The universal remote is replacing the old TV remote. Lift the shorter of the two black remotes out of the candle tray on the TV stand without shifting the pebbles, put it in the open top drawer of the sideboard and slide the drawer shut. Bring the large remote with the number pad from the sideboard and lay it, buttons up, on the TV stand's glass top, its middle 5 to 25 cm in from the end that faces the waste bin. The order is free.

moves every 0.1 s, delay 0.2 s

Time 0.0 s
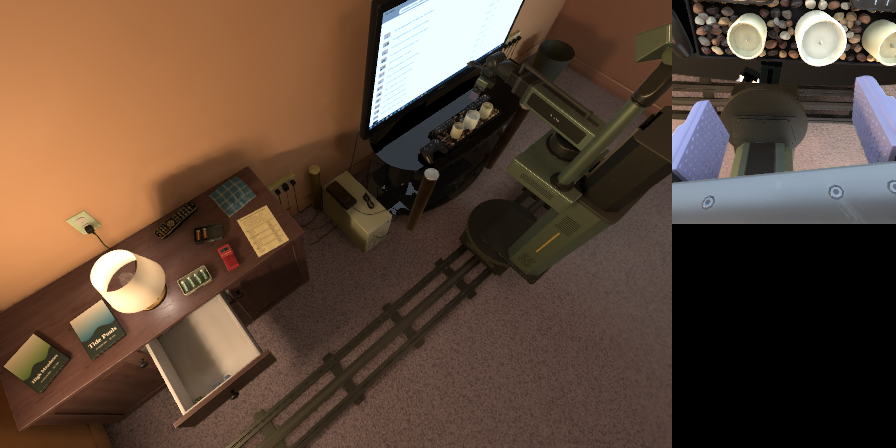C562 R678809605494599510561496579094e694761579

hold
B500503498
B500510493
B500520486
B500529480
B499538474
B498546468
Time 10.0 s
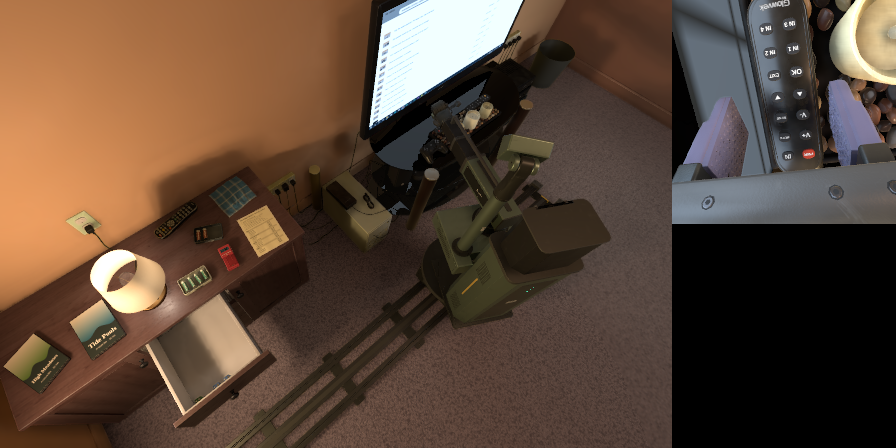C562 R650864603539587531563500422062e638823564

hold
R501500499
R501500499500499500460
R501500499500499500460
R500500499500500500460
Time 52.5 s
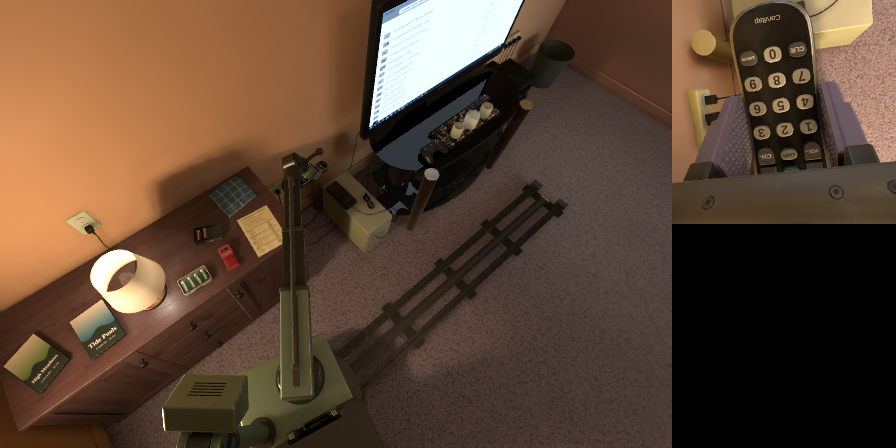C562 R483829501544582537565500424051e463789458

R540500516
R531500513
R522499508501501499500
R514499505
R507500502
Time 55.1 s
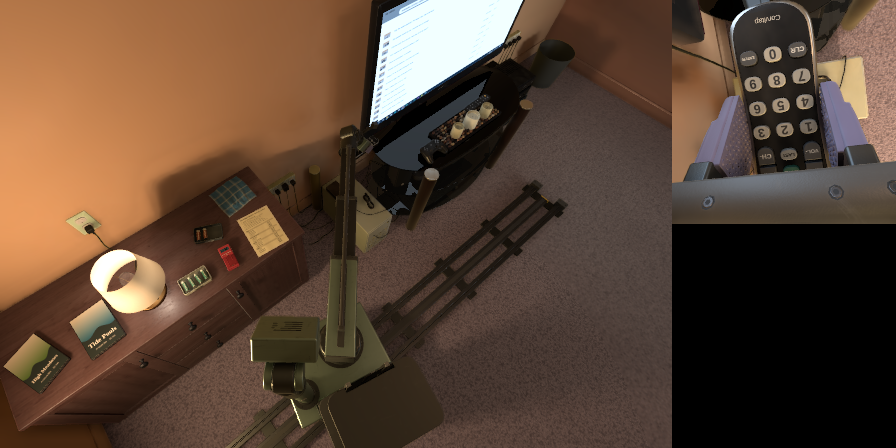C562 R543829540545582536563500422051e519789498

B514443500
B514441500
B514438500
B515436500
B516435500
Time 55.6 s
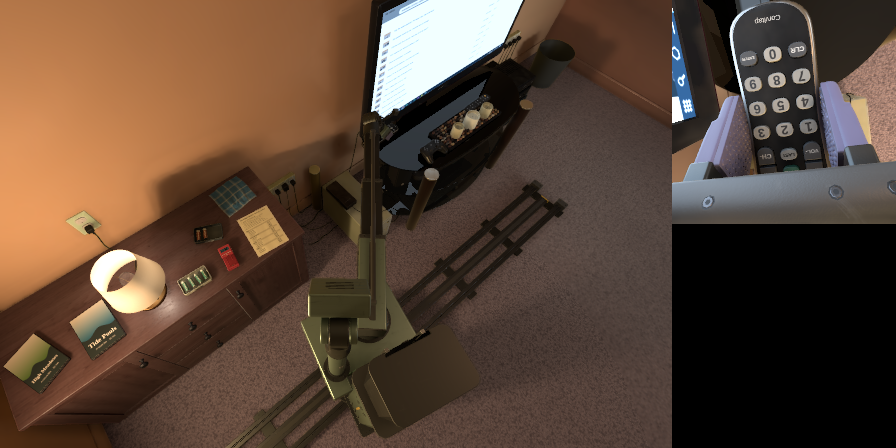C562 R569829561545582536563500422051e546789518

B516433500
B516432499
B516431499
B517430500
B517429500
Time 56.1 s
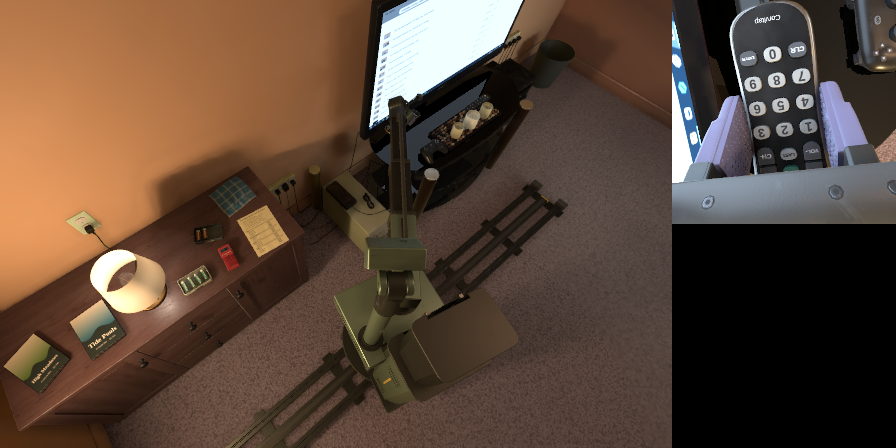C562 R599829585545582536562500422051e576789543

B517428500
B517428500
B517428500
B518428500
B517428500
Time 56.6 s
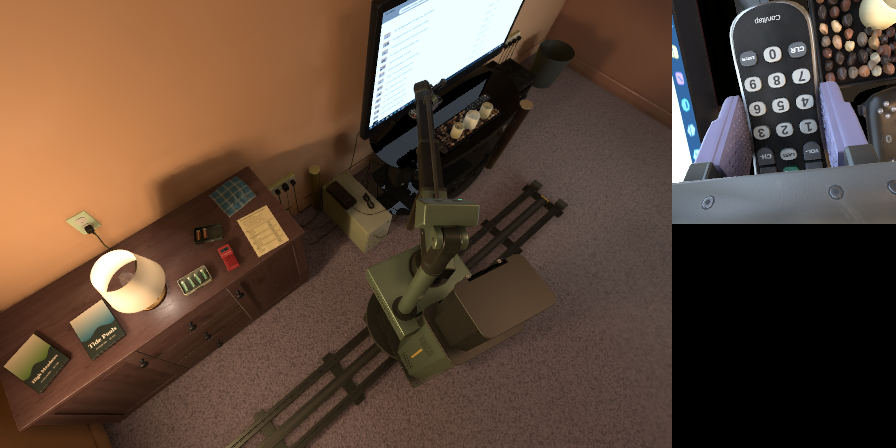C562 R631829611545582536562500422051e608789569

B516428500
B517429500
B517430500
B517431500
B517432500
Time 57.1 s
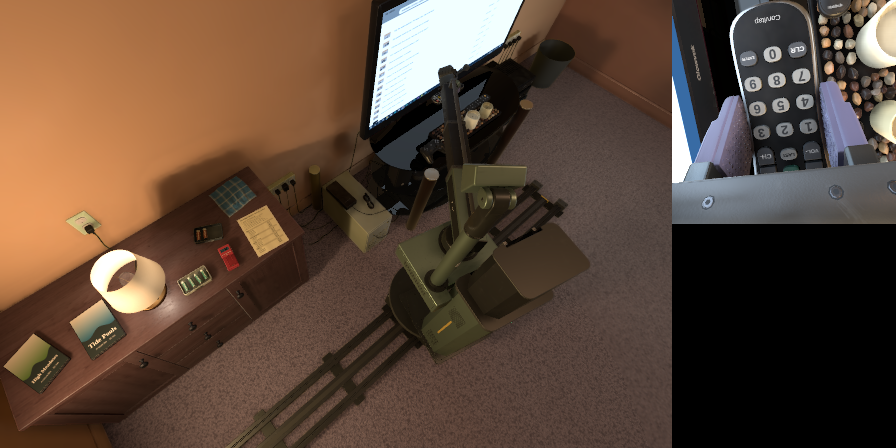C562 R663829637545582536562500422051e640789594

B515433500
B515436500
B516437500
B514439500
B514441500
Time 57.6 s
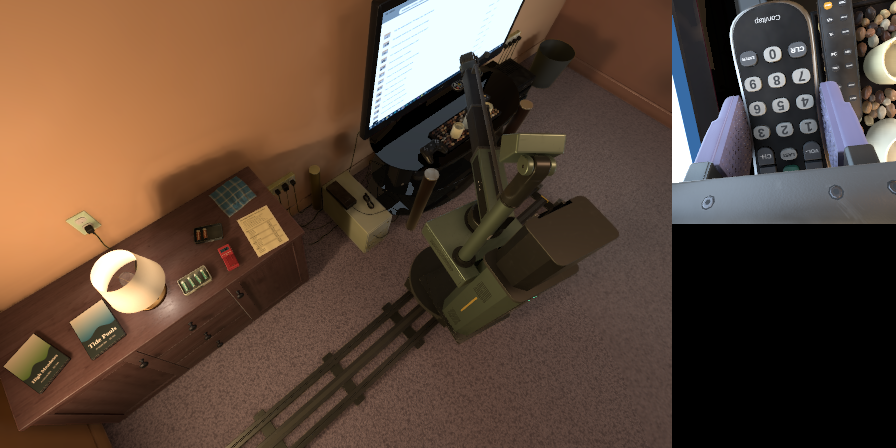C562 R695829663545582536562500422051e669789618

B514444500
B513446500
B512448500
B511451500
B511454500
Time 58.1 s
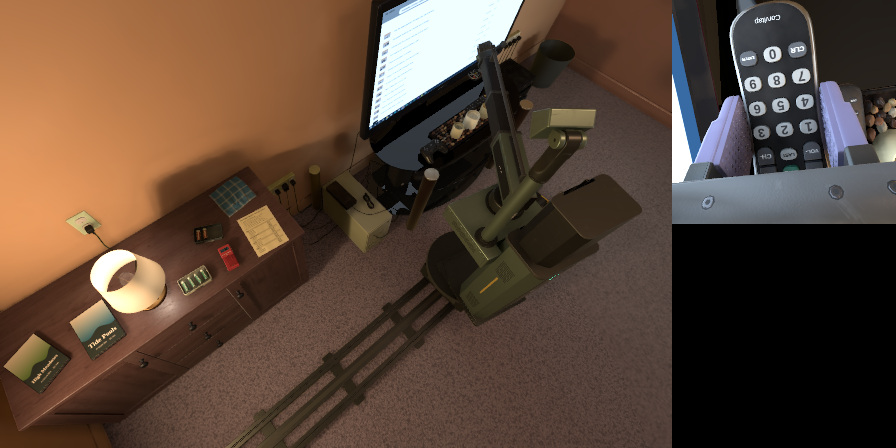C562 R717829681545582536562500422051e694789638

B511457500
B510460500
B508463500
B508467500
B508471499
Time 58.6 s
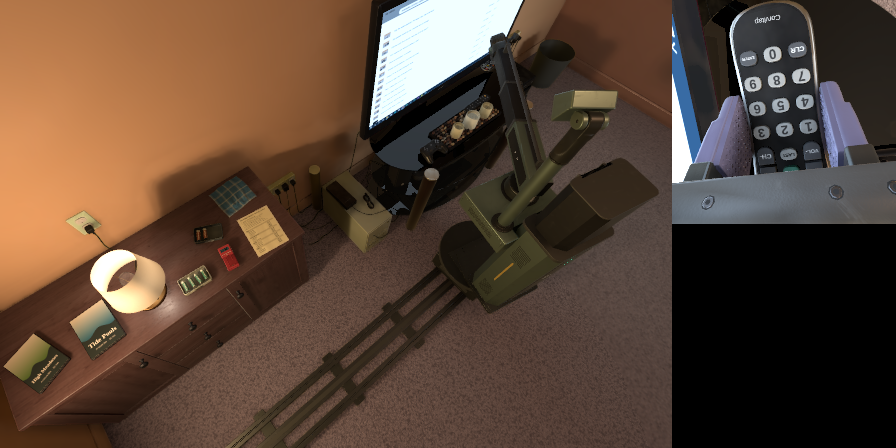C562 R736829696545582536562500422051e713789653

B506474500
B505477500
B504481500
B504485500
B503488500
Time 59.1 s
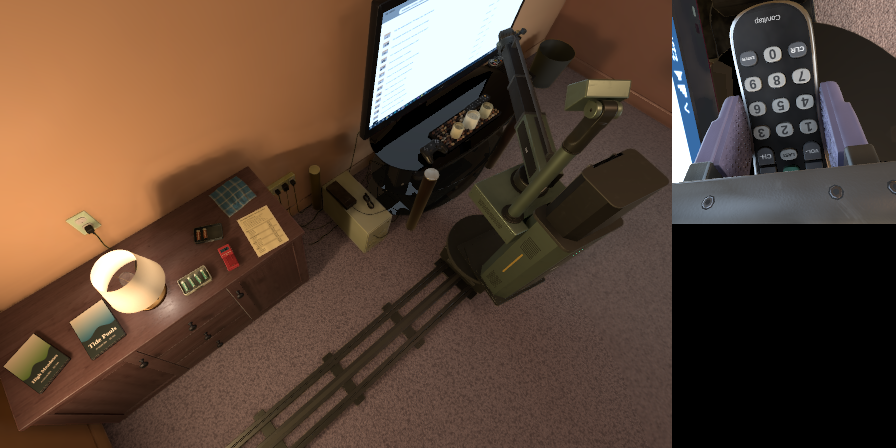C562 R748829705545582536562500422051e724789662

B501492500
B501496500
hold
hold
hold
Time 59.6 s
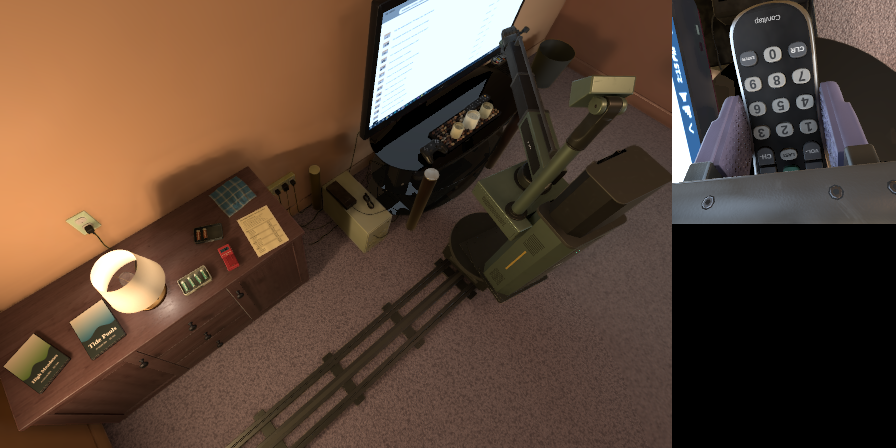C562 R750829707545582536562500422051e727789665

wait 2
R500503500e500503500
R500508500e500509500
R500514500e500515500
R500520500e500518500
R500525500e501521501
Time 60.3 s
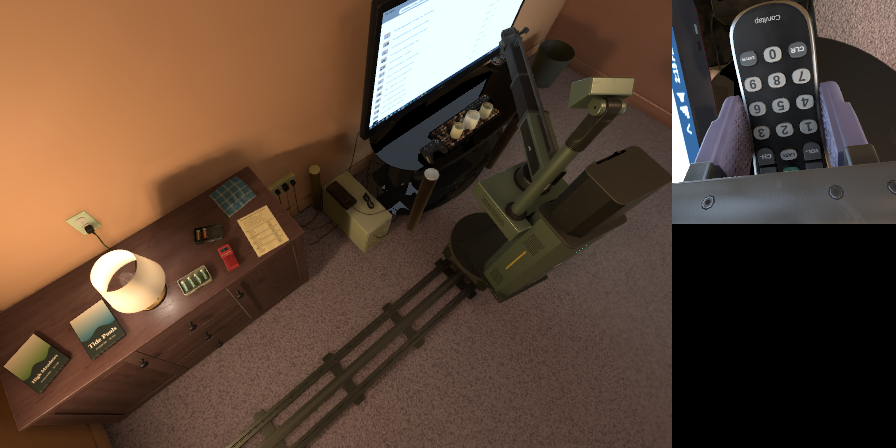C562 R750831707545582536562500422051e727792665

R500528500e502522502
R500527499e501522501
R499526499e500521500
R499526500e500521500
R500525500e500521501
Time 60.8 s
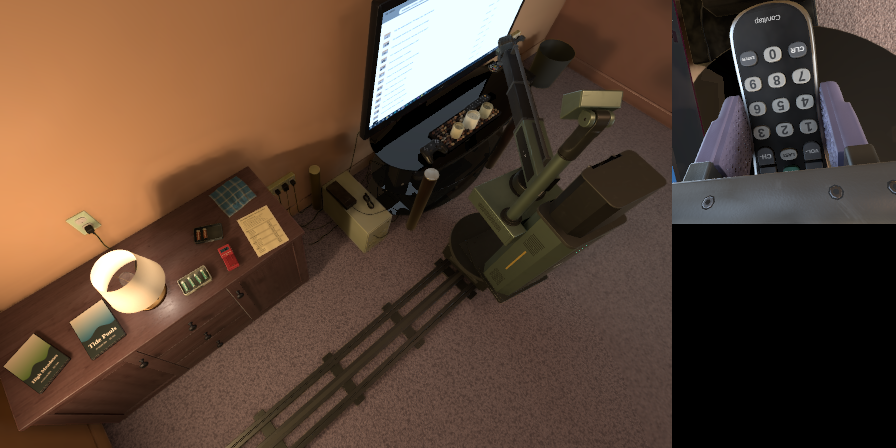C562 R751845707544583535562500422051e728805665

R500526500e501521500
R500525500e500521500
R500525500e500521500
R500526500e500521500
R500526500e500521500
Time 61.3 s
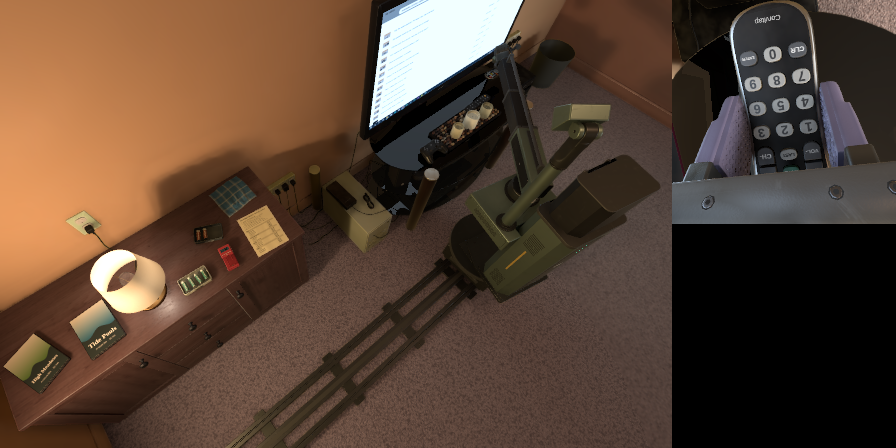C562 R751858707544583535562500422051e728817665

R500526500e500521500
R499524499e499521499
R499520499e498521498
R500514500e498516499
Re500507500
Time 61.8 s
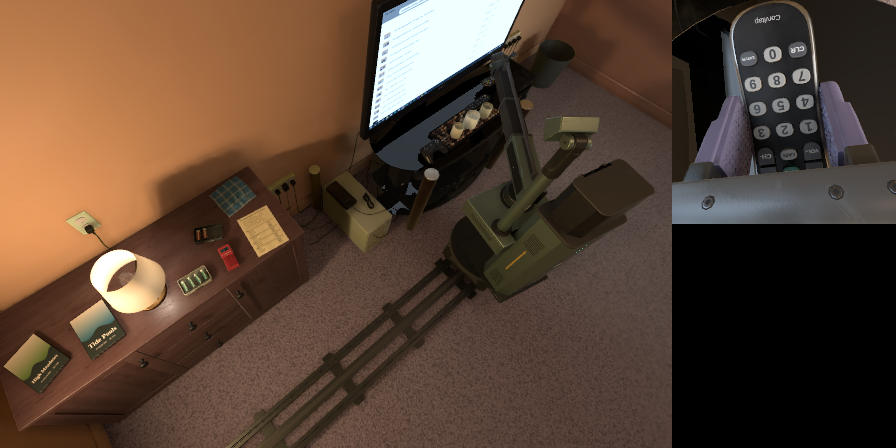C562 R750869707544582536562500422051e727830665

hold
hold
hold
hold
R500501500
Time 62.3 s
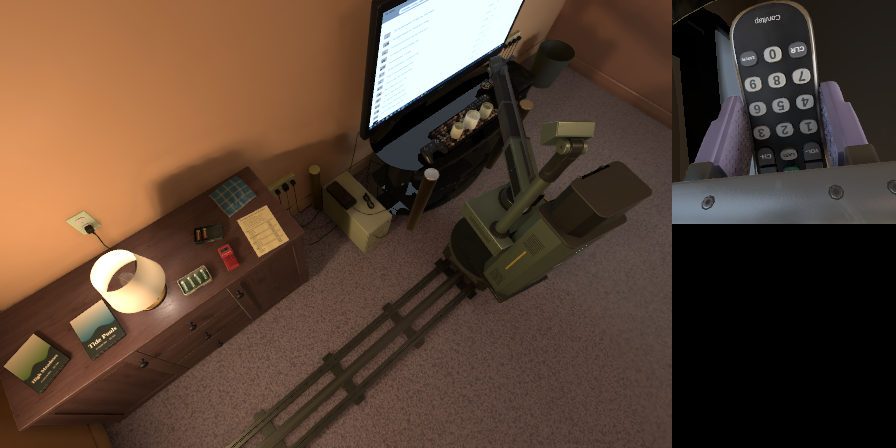C562 R751871707545582536562500422051e727831665

hold
R500502500
R500503500
R500504500
R500504500
R499504499
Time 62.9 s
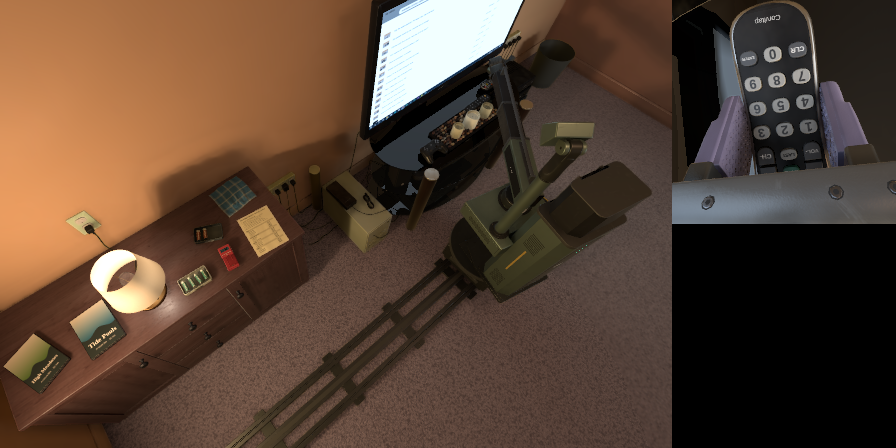C562 R751873707545582536562500422051e727833665

R499504499
R500504500
R500499500e500499499
Re500498499
hold
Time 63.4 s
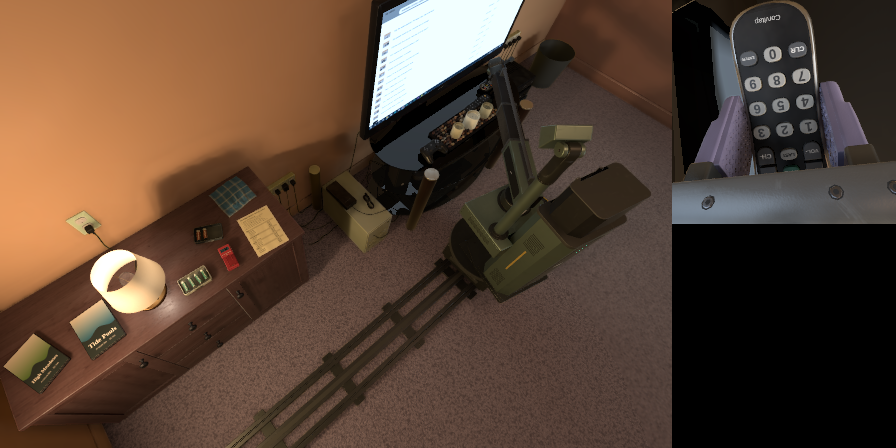C562 R750874707545582536562500422051e727834665

hold
hold
R500500500500500500523
hold
hold
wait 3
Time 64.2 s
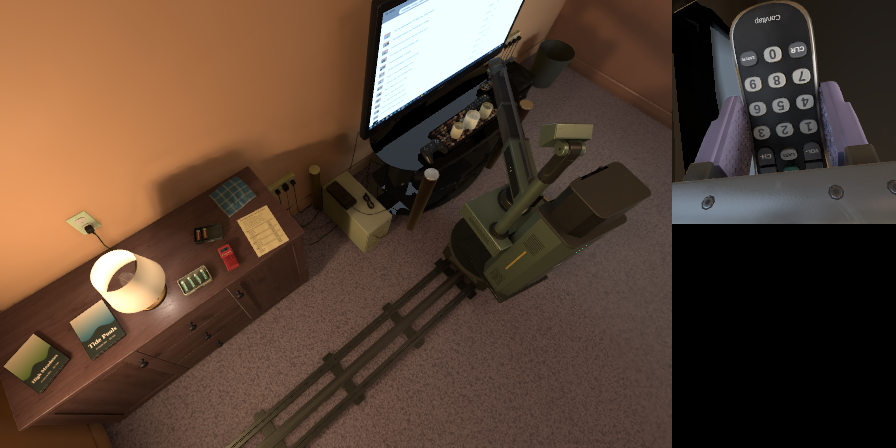C562 R750873707545582536562500422061e727834665

hold
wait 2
R500496501e500496500
R500488501e500488500
R500480500e500481499
R500474499e499478498
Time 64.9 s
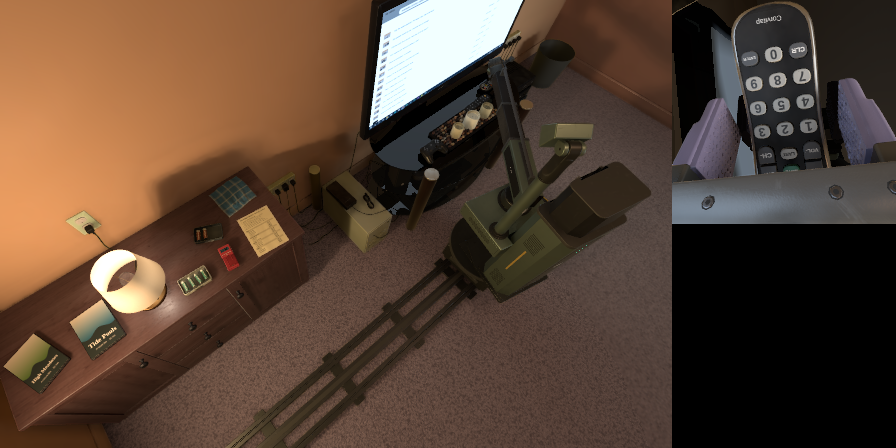C562 R750872707545582536562500422074e727831665

R500472500e498478498
R500473500e499479499
R500473500e499479499
R500474500e500479500
R500475500e500479500
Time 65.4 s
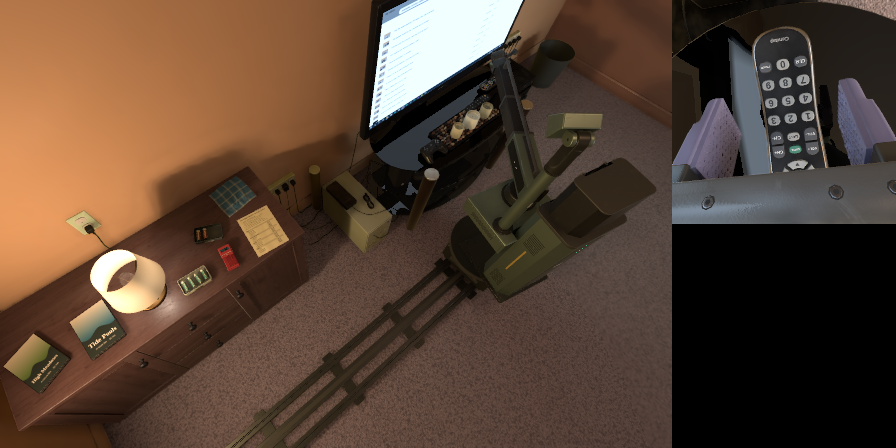C562 R750859707546581537562500422074e727819664

R500474500e500479500
R500477500e501479501
R500483500e502481502
hold
hold
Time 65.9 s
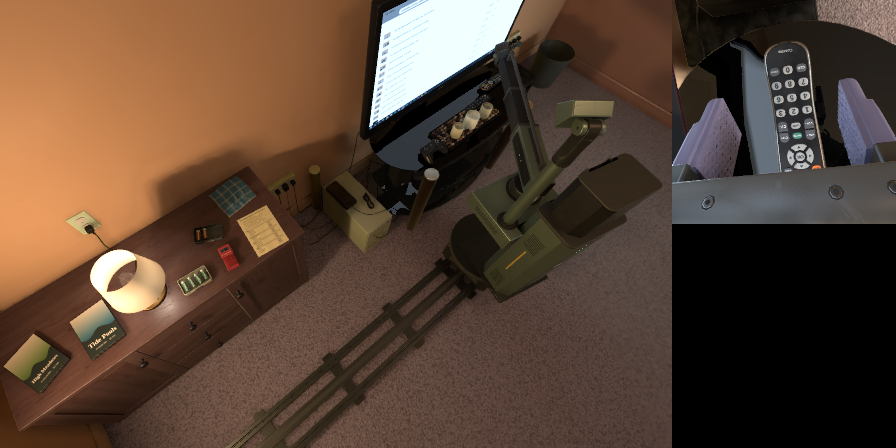C562 R750847707545581536562500422074e727807665

hold
R500500500
hold
hold
hold
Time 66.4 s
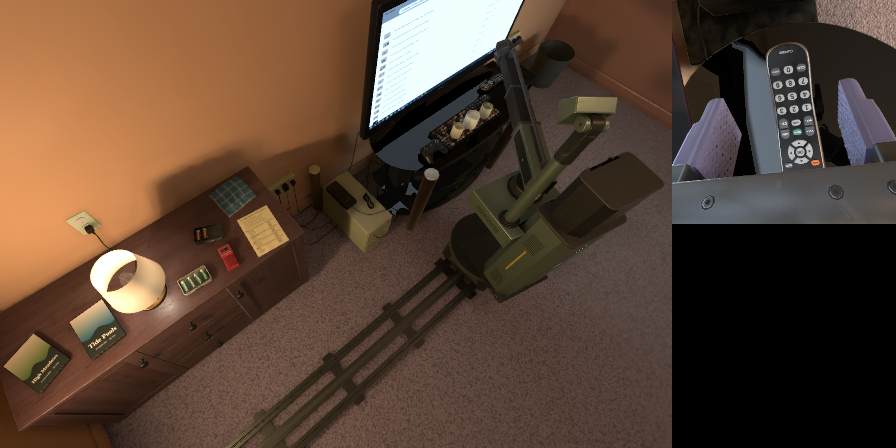C562 R750846707545582536562500422074e727806665

hold
hold
hold
hold
hold
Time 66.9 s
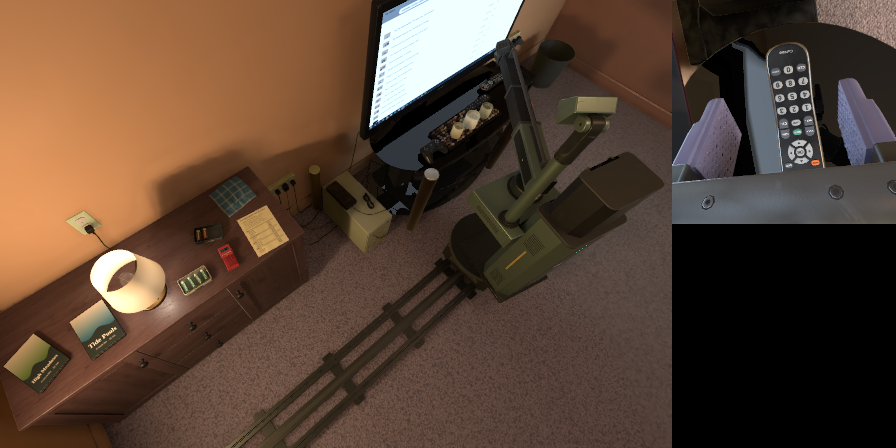C562 R750846707545582536562500422074e727806665

done
